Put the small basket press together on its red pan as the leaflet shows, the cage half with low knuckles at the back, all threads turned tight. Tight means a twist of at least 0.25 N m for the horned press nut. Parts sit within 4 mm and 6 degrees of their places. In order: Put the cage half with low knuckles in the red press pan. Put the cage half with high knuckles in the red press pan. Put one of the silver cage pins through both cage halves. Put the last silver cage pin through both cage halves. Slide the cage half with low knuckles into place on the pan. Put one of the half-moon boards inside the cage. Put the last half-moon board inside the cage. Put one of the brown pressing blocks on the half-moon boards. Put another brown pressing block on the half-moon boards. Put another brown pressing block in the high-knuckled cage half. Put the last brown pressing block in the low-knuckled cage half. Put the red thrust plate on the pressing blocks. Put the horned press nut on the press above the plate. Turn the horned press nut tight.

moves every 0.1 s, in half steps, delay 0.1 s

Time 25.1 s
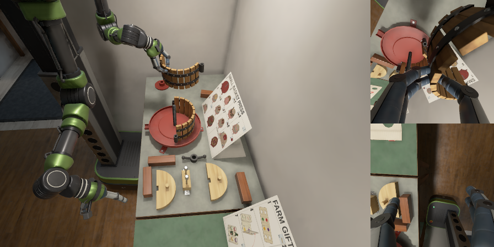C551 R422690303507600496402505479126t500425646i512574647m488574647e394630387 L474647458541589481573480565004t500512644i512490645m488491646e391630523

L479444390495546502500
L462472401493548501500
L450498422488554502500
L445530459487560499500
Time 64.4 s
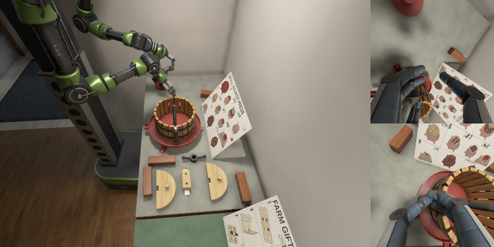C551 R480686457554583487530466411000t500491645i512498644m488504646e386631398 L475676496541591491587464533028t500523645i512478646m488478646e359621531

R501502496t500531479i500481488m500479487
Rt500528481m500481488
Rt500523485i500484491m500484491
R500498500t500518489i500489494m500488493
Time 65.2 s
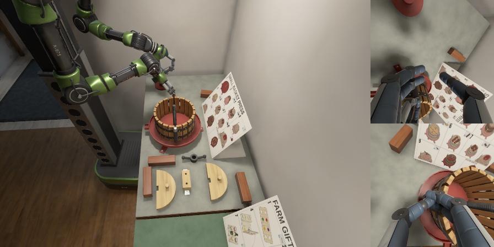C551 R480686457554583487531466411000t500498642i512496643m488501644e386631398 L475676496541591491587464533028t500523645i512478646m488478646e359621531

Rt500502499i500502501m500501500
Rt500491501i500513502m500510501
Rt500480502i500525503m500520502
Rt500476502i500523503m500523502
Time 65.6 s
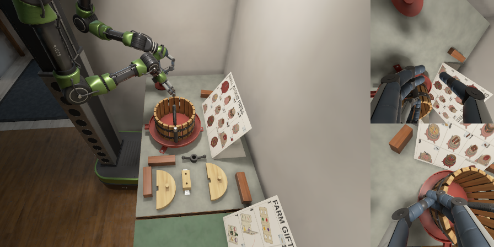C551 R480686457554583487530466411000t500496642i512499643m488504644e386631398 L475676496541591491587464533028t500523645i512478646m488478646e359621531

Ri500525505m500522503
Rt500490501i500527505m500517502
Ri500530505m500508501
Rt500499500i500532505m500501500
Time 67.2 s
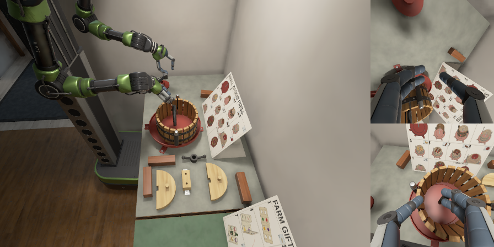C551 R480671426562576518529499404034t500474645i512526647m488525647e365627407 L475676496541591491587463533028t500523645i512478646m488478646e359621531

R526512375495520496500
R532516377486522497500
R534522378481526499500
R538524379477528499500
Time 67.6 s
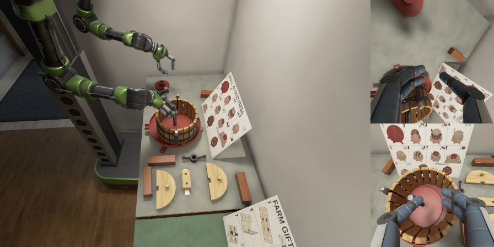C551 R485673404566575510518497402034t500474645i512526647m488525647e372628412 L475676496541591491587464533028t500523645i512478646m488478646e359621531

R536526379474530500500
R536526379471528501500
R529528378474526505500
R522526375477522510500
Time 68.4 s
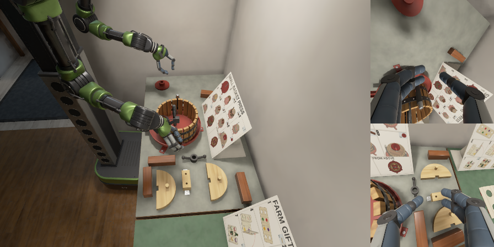C551 R492682360553580474495472404034t500474645i512525647m488525647e391631404 L475676496541591491587464533028t500523645i512478646m488478646e359621531

R452522394511494563500
R447538406517492565500
R450562422519492559500
R457586440517492550500
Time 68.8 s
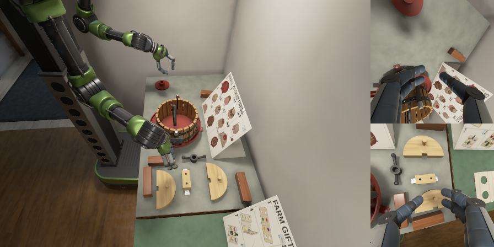C551 R483688342523596482508479402034t500474645i512525647m488525647e409629389 L475676496541591491587464533028t500523645i512478646m488478646e359621531

R469602459512494535500
R479604477506496522500
R487590488504498512500
R493564497
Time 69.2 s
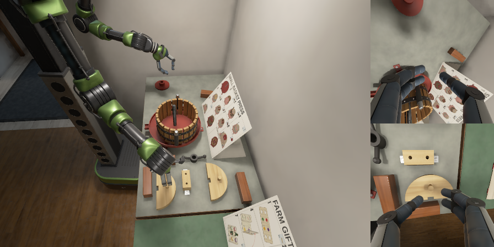C551 R478706334503599490514489402034t500474645i512525647m488525647e419624379 L475676496541591491587464532028t500523645i512478646m488478646e359621531

R496536500
R497516501
R497506501
hold
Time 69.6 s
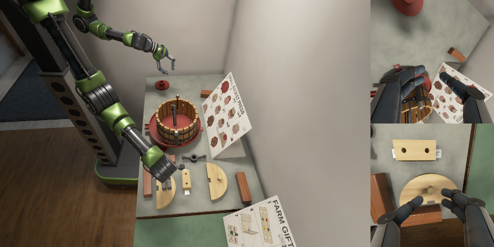C551 R477713334502600490515490402034t500474645i512525647m488525647e421623377 L475676496541591491587464532028t500523645i512478646m488478646e359621531

hold
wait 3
R499498504
hold
hold
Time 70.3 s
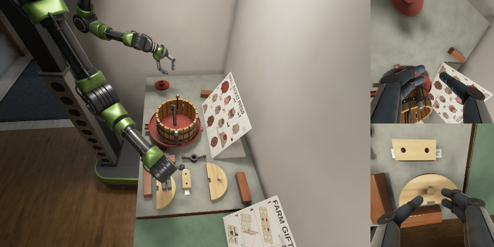C551 R477713334502599490515490402034t500474645i512525647m488525647e421623377 L475676496541591491587464533028t500523645i512478646m488478646e359621531

hold
R505492509499500497500 L504500491497496501500t500503500i500497500m500497500
R513482520498502495500 L510498476492490503500
R527468539497502490500 L521498448484478507500
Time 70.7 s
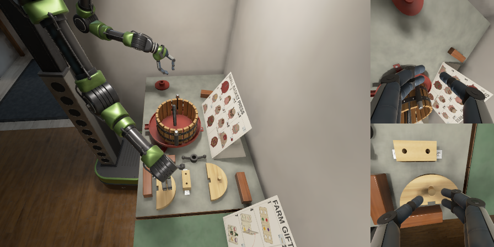C551 R478712335503599490514489402034t500474645i512525647m488525647e420623378 L476676494541591490587465535031t500525646i512476646m488477646e361622531

R540456555497502486500 L531496424476466512500
R554444569497502481500 L539494402469456513500m500499500
R561438578496504477500 L545494389466452514500
R563434584499504471500 L545492382466448514500
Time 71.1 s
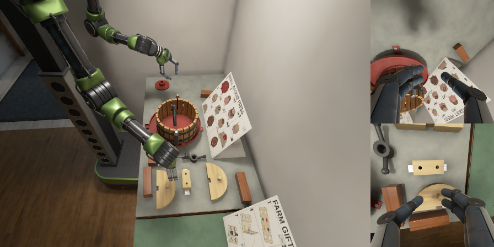C551 R488703346512598487511485402034t500474645i512525647m488525647e415627386 L482676479538591484577479560034t500526645i512475646m488475646e378628528

R563434585499502465500 L547492379468448515500
R556436585501498455500 L547492379473448519500
R545438587501494449500 L546496380477448525500
R525438594505490461500 L544506390482450529500
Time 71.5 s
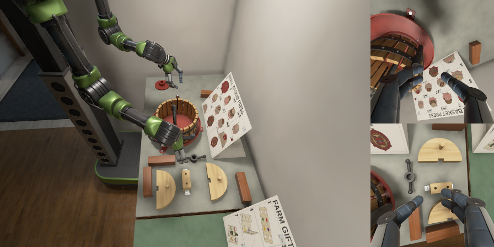C551 R499692361536592486508483402034t500474645i512525647m488525647e406630395 L491675457533592480555498583034t500526645i512475646m488475646e399631512

R507436602509484478500 L538516405488456530500
R490436606513480501500 L526524435493470523500
R480442608514478514500 L513526467497484514500
R476460602514478523500 L504520491
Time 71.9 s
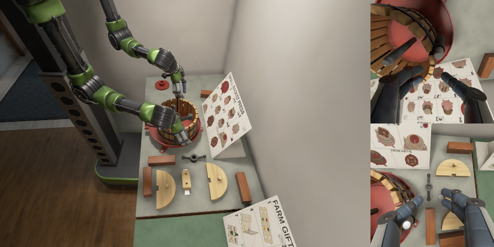C551 R499681379542591496517488402034t500474645i512525647m488525647e400631400 L496679443524595481536510593034t500526645i512475646m488475646e414628498

R475482594514478525500 L500510500
R481504563510484519500
R488516534
R495518513
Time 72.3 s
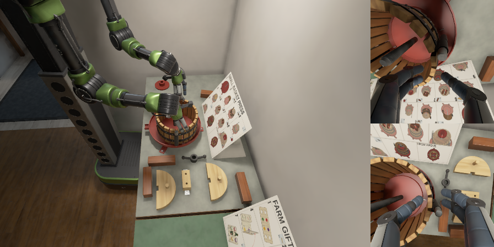C551 R496680392531595505527496404034t500474645i512525647m488525647e402630400 L496680443524595481535510593034t500526645i512475646m488475646e414628497

hold
hold
R497500501
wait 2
R497508503 L497508503
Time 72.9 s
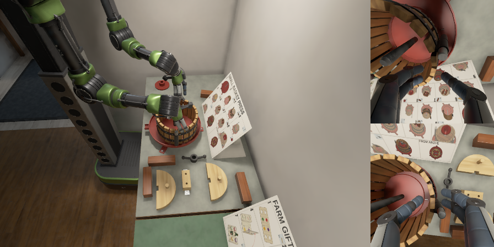C551 R496682392530595506528497404034t500474645i512525647m488525647e402630400 L496681443523595481535510593034t500526645i512475646m488475646e414628497

R497520503 L497520503
R497536503502500501500 L497536503
R497546501 L497546501
R497544501 L497544501499500502500
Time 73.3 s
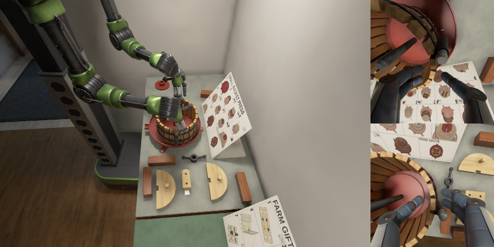C551 R496686393530595506528498404034t500474645i512525647m488525647e402630400 L496685443523595481535510593034t500526645i512475646m488475646e414628497

R499534502 L499534502
R499518502 L499518502
hold
hold
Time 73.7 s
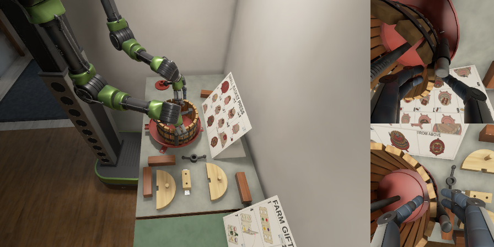C551 R496692393530595507528498404034t500474645i512525647m488525647e402630400 L496691443523595480535511593034t500526645i512475646m488475646e415628497

hold
R497498501497498501500t500504501i500495500m500494500 L497498501501500498500t500495500i500504500m500505500
hold
R497498501t500505500i500495500 Lt500495500i500504500
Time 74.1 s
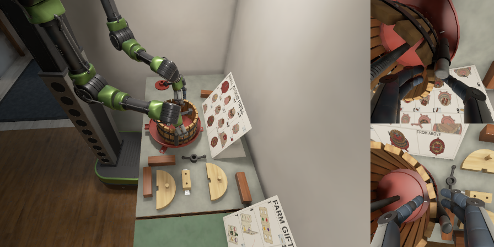C551 R496692393530595506528497404029t500476646i512523647m488522647e402630400 L496691443523595481535510593028t500523646i512477646m488478647e415628497

Rt500506500i500494500m500494500 Lt500495500i500504500m500505500
Rt500506500i500495500m500494500 Lt500495500i500504500m500505500
Rt500505500i500494500m500494500 Lt500495500i500504500m500505500
Rt500506500i500494500m500494500 Lt500495500i500504500m500505500
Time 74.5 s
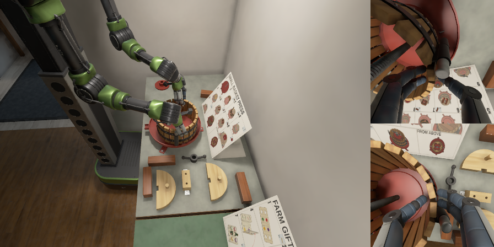C551 R495692392529595506529497404016t500482646i512517647m488515647e402630400 L496691443523595481535510593018t500517645i512482646m488483647e415628497

Rt500506500i500494500m500494500 Lt500495500i500504500m500505500
Rt500506500i500494500m500494500 Lt500495500i500504500m500505500
Rt500506500i500497500m500499500 Lt500500499i500504500m500505500
Rt500506498i500495498m500494498 Lt500501500i500504501m500501500
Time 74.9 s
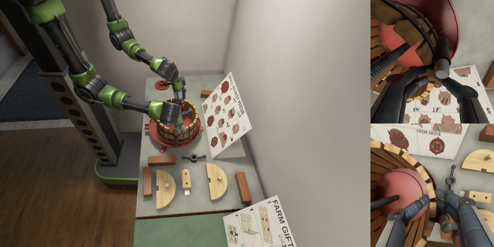C551 R495692392529595506529497404008t500488647i512513648m488512648e402630400 L496690443523595481535510593011t500515646i512486646m488487647e415628497

Rt500518490i500485493m500484492 Li500504500
Rt500528481i500476487m500474486 Li500505500m500500499
Rt500531479i500473486m500472485 Lt500498499i500502499m500502499
Ri500474486 Lt500486494i500510496m500512496
Rt500530481 Lt500474486i500519490m500521491
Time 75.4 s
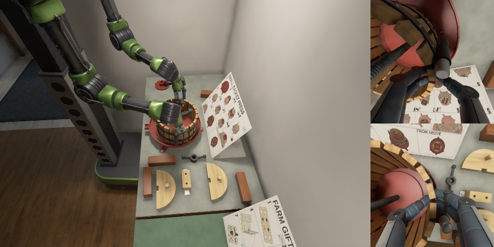C551 R496692393529595506529497404004t500490644i512511646m488511646e402630400 L496691443523595481535510593008t500514645i512489647m488489646e415628497

Lt500468480i500526486m500526486
Lm500526486
R497494503499500497500 L497496503498500499500t500471482
R496488505 L495494507496500499500
R494482509495500496500 L494490510495500496500
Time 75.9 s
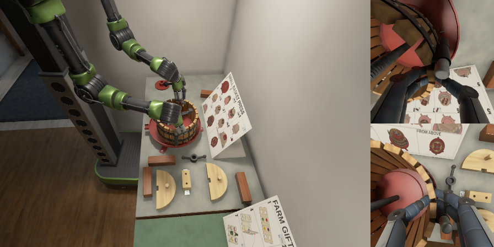C551 R496692393530595505528496404004t500490644i512511646m488511646e402630400 L496691443523595480535511593005t500512644i512489646m488489646e414628498

R493478512494498498500 L491488512495500496500
R494480515494496498500 L488490514495496496500
R493484517498494499500 L484492517496494499500
R494490519500494500500 L484496519498494499500
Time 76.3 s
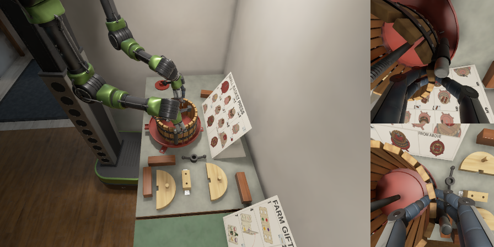C551 R495689394531595503530493405004t500490644i512511646m488511647e400631401 L495690445525594478534513593006t500512644i512489646m488489646e411629501

R493494519500492500500 L482496519500494500500
R493496519500492500500 L482496519500492500500
R493496517500492500500 L483494517500492500500
R494496515 L483496515
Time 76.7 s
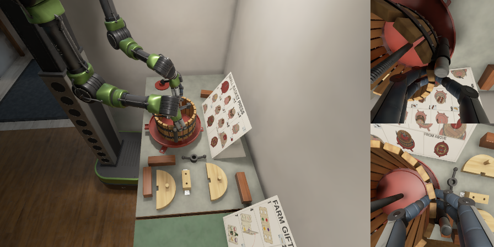C551 R494689397531595504534493406004t500490644i512511646m488511647e399631401 L492689448527594478530513594005t500512644i512489646m488489646e409630503

R495496513500496500500 L487498512500496500500
hold
hold
L497496501
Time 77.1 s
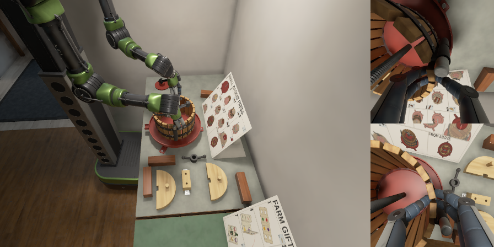C551 R494689399531595505536493407004t500490644i512511646m488511647e399631401 L490689450527594479528513595005t500512644i512489646m488489646e408630504

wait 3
R495496502501500498500 L495496502501500498500
R493496501501500496500 L493496501501500496500
R489496500501498492500 L489496500500500494500
R487496499502498490500 L487496499501500492500
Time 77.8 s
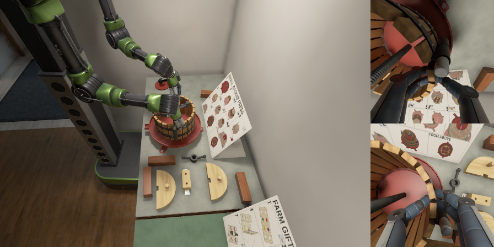C551 R493689399532595505536493407004t500490644i512511646m488511647e398631402 L490689450528594479528512595005t500512644i512489646m488489646e407630505

R487498499501498492500 L487498501501498492500
R491500501500500494500 L489502500t500472483
R496502500 L496504500
R499504502499500502500 L499506502499500502500
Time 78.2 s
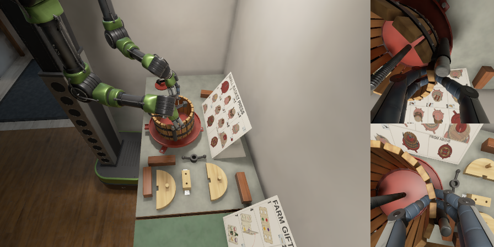C551 R492690399536593505536491407004t500490644i512511646m488511646e395631403 L488690449532593480528511595005t500512644i512489646m488489646e405630506

R504506501500500504500 L504506501500500504500
R506506502500500506500 L506506502500500506500
R506506502500500506500 L506508502500500506500
R503506503499500508500 L505510504499500508500t500472484m500527485
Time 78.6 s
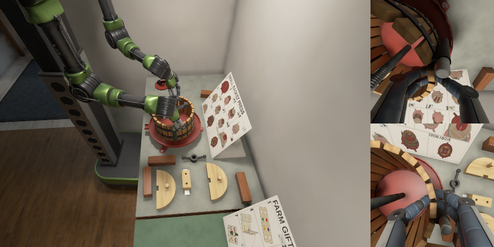C551 R493691399534594505536492407004t500490644i512511646m488511647e397631402 L489691449530593480528512595005t500512644i512489646m488489646e407630504

R503504503 L502510505
R500504504500498506500 L500510504500500506500
Rt500529482m500473485 L498510506
hold
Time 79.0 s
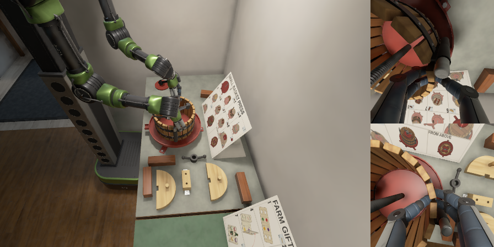C551 R494692399531595505536493407004t500490644i512511646m488511647e400631401 L491691449527594479528513595005t500512644i512489646m488489646e408630503

hold
R494498504502500501500 L496506505
L496504505502500501500
R495496502 L497500503504500501500
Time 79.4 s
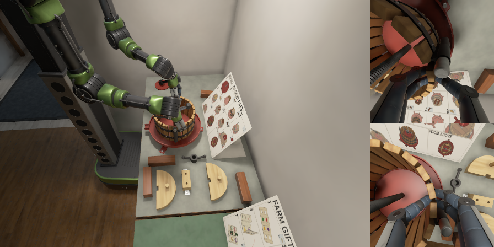C551 R494692399530595506536494407004t500490644i512511646m488511646e401631401 L491691449526594479528513595005t500512644i512489646m488489646e408630503

R496494500503500499500 L496496500
R496492500 L496494500503500499500
R494492500503500497500 L496494500503500497500
R493494501501500496500 L495496502501500496500
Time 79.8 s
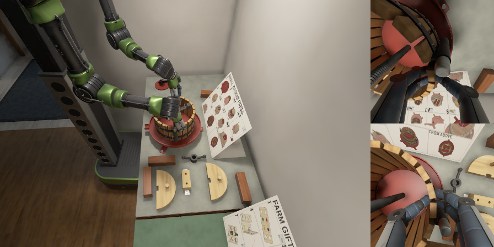C551 R494691399530595507536495407004t500490644i512511646m488511646e400631401 L490691449526595481528511595005t500512644i512489646m488489646e409630503

R495498502 L497500503499500497500
R497500503498500499500 L499504504
R500502504497500501500 L500506506497500501500
R500502504497500503500 L500506506497500503500
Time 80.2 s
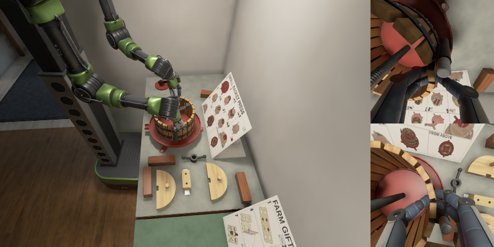C551 R494692399531595506536494407004t500490644i512511646m488511646e399631401 L490692449527594480528512595005t500512644i512489646m488489646e408630503

R500500504 L499504504
hold
hold
R497498501500498500500
hold
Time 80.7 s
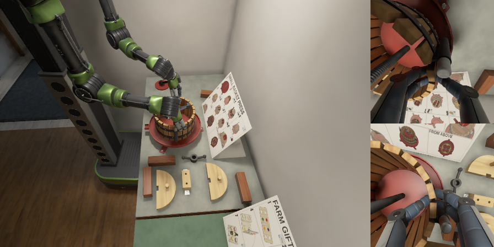C551 R494692399530595505536494407004t500490644i512511646m488511646e400631401 L491692450526594479528513595005t500512644i512489646m488490646e408630503

hold
R497500501500500500500t500522488i500480490m500479490 L497500501t500479489i500520490m500521489
Rt500508496i500493497m500492497 Lt500493497i500507497m500508497
Rt500499500i500501500m500501500 Lt500501500i500499500m500499500
Rt500498500i500502500m500502500 Lt500502500i500498500m500498500
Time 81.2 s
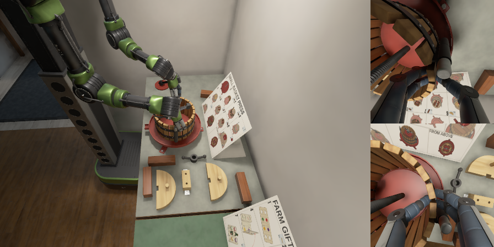C551 R494692399530595505536493407005t500489645i512511646m488511647e400631401 L490692449526594479528513595007t500513644i512489646m488489646e408630503

Rt500498500i500503500m500503500 Lt500502500i500497500m500497500
Rt500497500i500504500m500504500 Lt500503500i500496500m500496500
Rt500487500i500512500m500513500 Lt500509500i500491500m500490500
Rm500511500 Lt500510501m500492500
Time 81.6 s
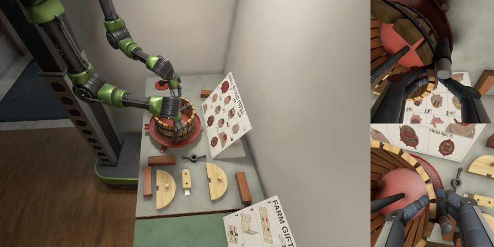C551 R494692399530595505537494407016t500484645i512517646m488516647e400631401 L490692449526594479528513595016t500518644i512484646m488484646e408630503

Lt500505501
Rt500496501
hold
hold
hold
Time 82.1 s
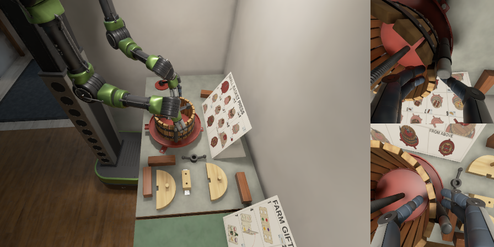C551 R494692399530595505537494407034t500474646i512525647m488525647e400631401 L490692449526594479528513595027t500523645i512478646m488478646e408630503

hold
R497496501
R497488501 L499490502
R497474501 L497478501
R499450502 L497456501
R498426499 L496436505
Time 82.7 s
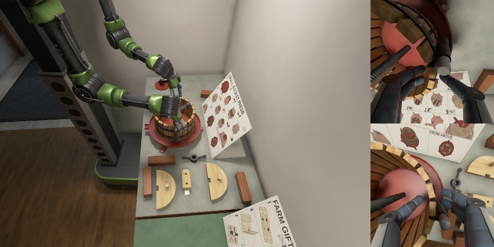C551 R494689399530595505537493407034t500474646i512525647m488525647e400631401 L490689449526594479528513595027t500523645i512478646m488478646e408630503

R495404491499502497500 L490424524500498496500
R492398477495502496500 L483426549500498489500
R482436448489506489500 L471450579500496485500
R474486420483508483500 L464474600500496483500
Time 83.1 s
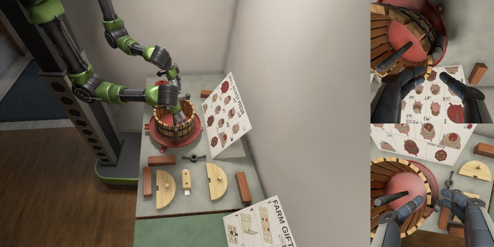C551 R493673393534594501534488407034t500474646i512525647m488525647e399631401 L488677459532593480527512596027t500523645i512478646m488478646e402631509

R468534403483510483500 L459492613504494484500
R470554397486510486500 L458496615506494490500
R471564396490510492500 L461498614507494492500
R473568396494508498500 L462500612509494495500
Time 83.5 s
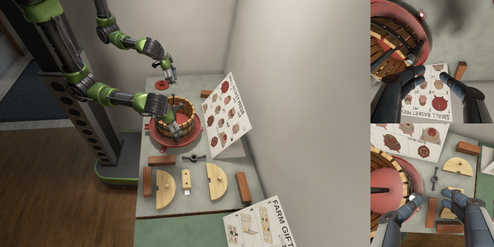C551 R488680377541591493528480406034t500474646i512525647m488525647e393631403 L482676476538591483525508596027t500523645i512478646m488478646e388630521

R473570396499508504500 L465500604510494496500
R473568396501508509500 L468498591510494496500
R473566395501508518500 L475498568510496497500
R473566396500508526500 L481500546
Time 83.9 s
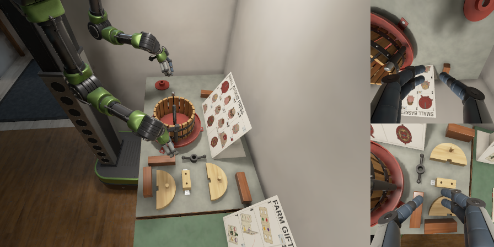C551 R483693359537593491525481405034t500474646i512525647m488525647e399631399 L477676493540591489522502597027t500523645i512478646m488478646e376627526

R475566395499510534500 L490500524
R476568400500510543500 L494500510503500499500
R480566410500508543500
R483562429498508536500
